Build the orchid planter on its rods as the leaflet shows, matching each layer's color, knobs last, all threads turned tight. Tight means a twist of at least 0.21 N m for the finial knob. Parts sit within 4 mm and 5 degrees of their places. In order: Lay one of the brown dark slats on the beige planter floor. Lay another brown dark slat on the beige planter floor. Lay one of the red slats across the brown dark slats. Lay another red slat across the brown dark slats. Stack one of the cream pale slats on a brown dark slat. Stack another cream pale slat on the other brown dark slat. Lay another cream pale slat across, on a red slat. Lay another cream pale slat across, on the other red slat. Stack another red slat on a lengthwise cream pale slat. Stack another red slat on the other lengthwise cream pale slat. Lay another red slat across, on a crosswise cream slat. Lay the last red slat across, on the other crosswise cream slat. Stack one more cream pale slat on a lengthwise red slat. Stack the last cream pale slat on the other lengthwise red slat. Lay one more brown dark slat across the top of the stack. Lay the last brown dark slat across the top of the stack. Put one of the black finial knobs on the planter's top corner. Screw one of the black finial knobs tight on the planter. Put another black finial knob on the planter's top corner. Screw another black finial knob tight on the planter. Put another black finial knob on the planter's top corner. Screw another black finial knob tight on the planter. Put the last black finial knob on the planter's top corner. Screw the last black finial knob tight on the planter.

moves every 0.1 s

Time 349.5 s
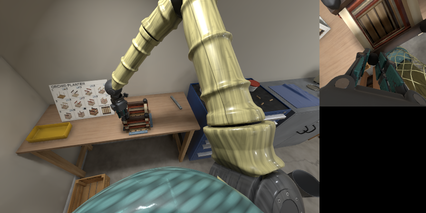C546 R441645374500600500568500426026e522499364 E473546

R501501500500556499500e469478475
R501501500500557500500
R501501500501557499500
R501501501501557499500e464484470
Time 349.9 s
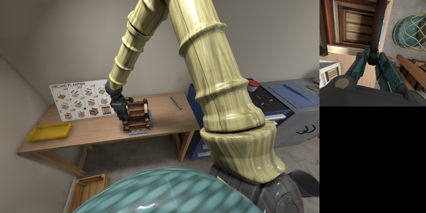C546 R441646373499600499490499401026e510491353 E473546

R501501501501557499500
R501501500501557499500e464488468
R501501501501558499500
R501501501501556499500
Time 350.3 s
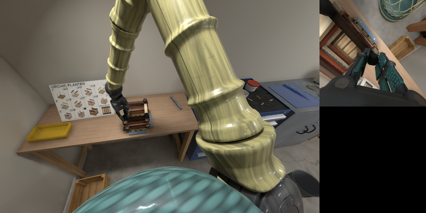C546 R441646373499600499425499434026e496486341 E473546

R500501501501553499500
R500501500501551499500
R500501500501551499500
R500501500501552500500
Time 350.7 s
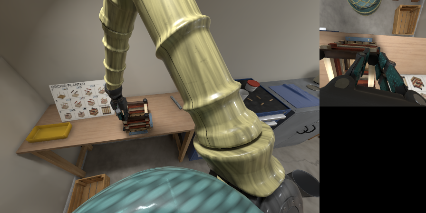C546 R441646373500600500402500517026e490485336 E473546

R500501500500552500500
R500501500500552500500
R500501500500551500500
R500501500500549500500
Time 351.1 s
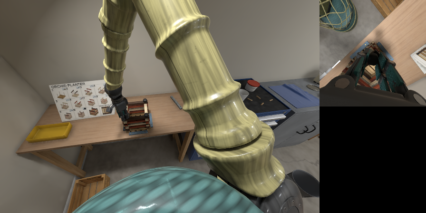C546 R441646373500600500442500582026e490485336 E473546

R500501500501532500500
R500501500500512500500
hold
hold
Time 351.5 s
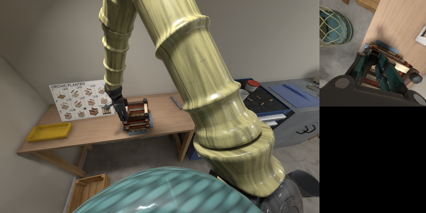C546 R441646373500600500468500595026e490485336 E473546

R500500500500500500500
hold
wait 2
R500500500500476500513
R500501500500452500500
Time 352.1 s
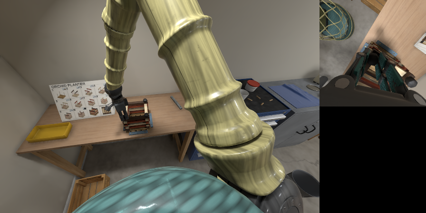C546 R442646373500600500447500585033e493485338 E473546

R500501499500443500500
R500500500500443500500
R499500499499443500500e531513529
R499500499499443500500
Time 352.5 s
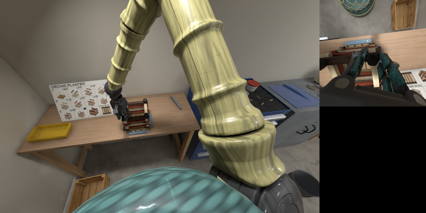C546 R441646373500600500401500515039e506489350 E473546

R500500500500443500500
R500500500500444500500e531519527
R500500499499444500500
R500500499499444500500e529522524
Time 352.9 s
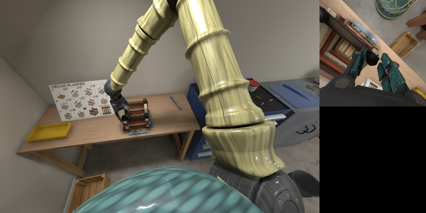C546 R442646373500600500424500435039e520498362 E473546

R500501500500443500500
R499500500500443500500
R499500500499445500500e523523519
R500500500499446500500
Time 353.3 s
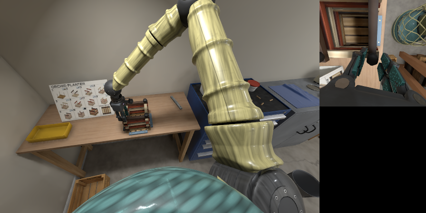C546 R442646373500600500497500400039e530508371 E473546

R500500499500446501500
R500500499500446501500e516519512
R500500500500446500500
R499500500500446500500
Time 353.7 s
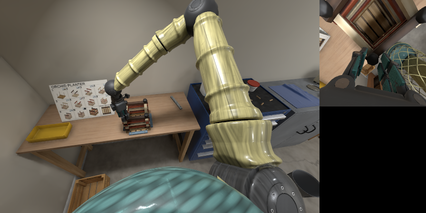C546 R442646374500600500571500429039e538516376 E473546

R499501499499447500500
R500500500500447500500
R500500500500448500500e508513506
R500500499500449500500
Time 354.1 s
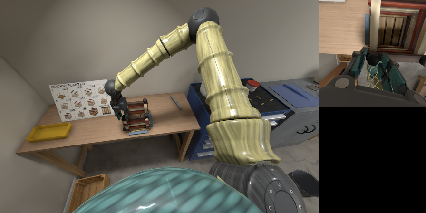C546 R442646374500600500600500491039e542524380 E473546

R499500499500448500500
R499500500500448500500
R500500500500448500500
R500500500500449500500
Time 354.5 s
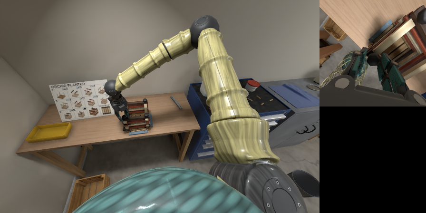C546 R442646374500600500571500571039e546529382 E473546

R500499500500451500460
R500500500500468500500
R500500500500488500500
hold
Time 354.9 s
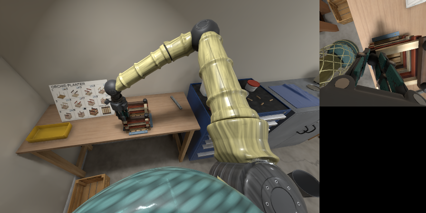C546 R442646374500600500539500592026e547533383 E473546

R500500499500503500500
R500500499500520500500
R500501499500539500500
R499501499500549500500
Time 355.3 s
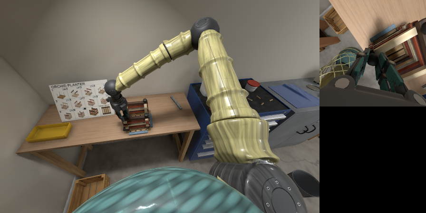C546 R442646374500600500571500570026e546531383 E473546

R499502499500552500500e491486495
R499502499500552500500
R499502499500552500500
R499502499500551500500
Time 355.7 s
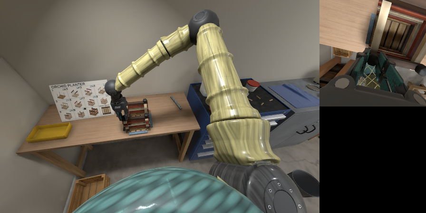C546 R442646374500600500600500510026e543525381 E473546

R499502499500552500500
R499502499500552499500
R499502499500552499500
R499502498500553500500e486482490
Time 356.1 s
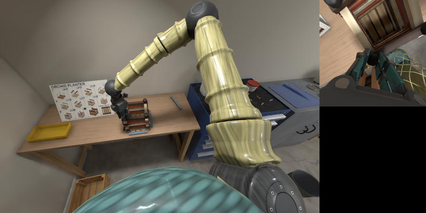C546 R442646374500600500577500437026e539519378 E473546

R499502498500554500500
R499502499500554499500
R499502499500554499500
R499502499500554500500e480479486
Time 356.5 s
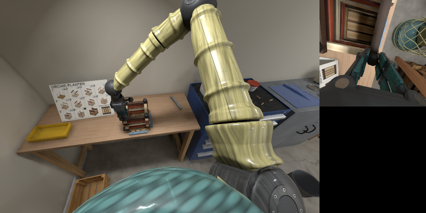C546 R442646374500600500497500400026e533511373 E473546

R499502499500555500500
R499502499500556499500
R499502499500557499500e473478479
R499502499500557500500
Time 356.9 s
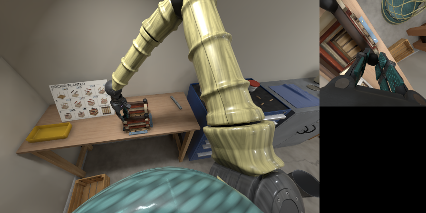C546 R441646373500600500423499436026e524501366 E473546

R499502499501556500500
R499502499500557499500e466479473
R500502499500557499500
R500502500501557499500
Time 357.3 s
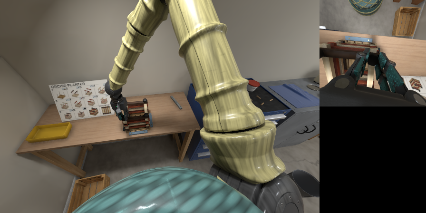C546 R441646373499600500401500515026e511492355 E473546

R500502500501557499500
R500501500501557499500
R500501500501556499500
R500501500501555499500e465491470
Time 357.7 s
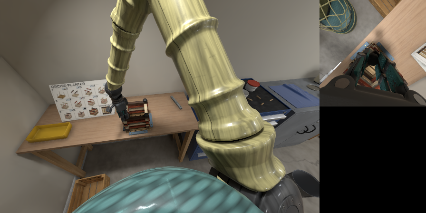C546 R441646373499600500446500584026e499487344 E473546

R500501500501538499500
R500501500501515499500
hold
hold
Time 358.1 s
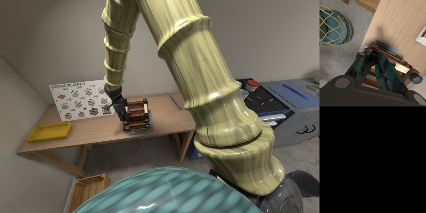C546 R441646373500600500468500595026e492485338 E473546

R500500500500500500500
hold
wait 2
R500501500500475500513
R500501500500451500500
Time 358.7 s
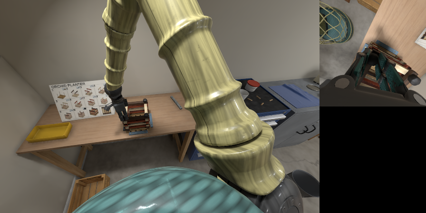C546 R441646373500600500455500589027e495486340 E473546

R500501500499444500500
R500501500499443500500e531512529
R500500499500443500500
R499500498500443500500
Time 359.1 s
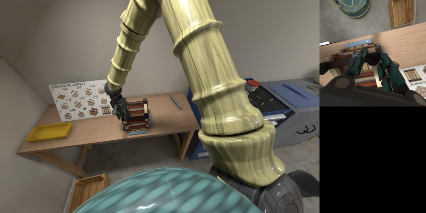C546 R441647373500600500403500525039e507491352 E473546

R499500499499444500500e532519528
R500500501499444500500
R500500500500443500500
R500500499500443500500e528522523
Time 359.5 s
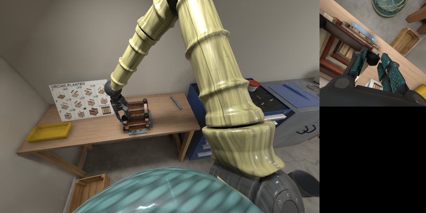C546 R441646373500600500418500443039e521500364 E473546

R500500499499444500500
R500500500499444500500e524523519
R500501500499444500500
R499500500500445500500
